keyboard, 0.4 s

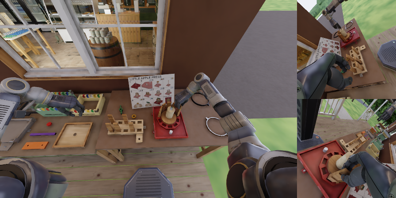R 229 592 434, 0 100 3, -92 1 -39, 5, tips 15 34 124, 24 55 125, 6 53 125, -10 43 56, -22 42 51. L -395 468 291, -1 100 0, -96 -1 -28, 21, tips 15 -28 124, 24 -65 125, 6 -65 125, -10 -41 66, -21 -39 59. Base. Camera 800, 0 76 65, 100 0 0

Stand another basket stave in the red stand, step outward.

R> f4 q2 l1 x5
